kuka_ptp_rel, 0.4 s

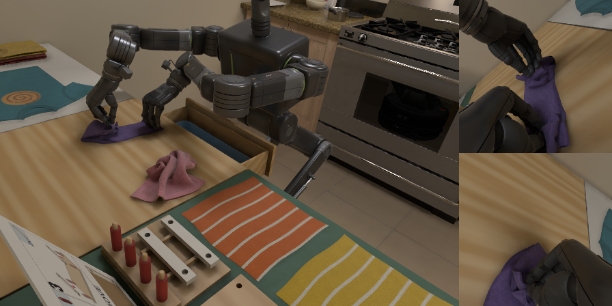R joints 104 33 -81 94 -112 95 -103, 579 -137 200, -23 7 -97, 92 -30 -24, 0, tips 14 41 123, 21 52 126, 4 43 123, -13 47 121, -27 49 110. L joints 105 0 -94 112 45 -101 107, 449 -107 172, 19 0 -98, -98 4 -19, 2, tips 15 -36 125, 21 -54 126, 8 -53 127, -13 -47 122, -28 -49 109. Torso joints 144. Base. Camera 1031 781 739, -62 -57 -54, -71 70 9

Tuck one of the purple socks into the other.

R: PTP_REL {A1 -1.44, A2 -0.21, A3 -0.50, A4 2.19, A5 -0.29, A6 -0.58, A7 1.78}
R: SET_index({index_x -0.8, index_y -1.4, index_z 0.0})
L: GRIP(0.0)
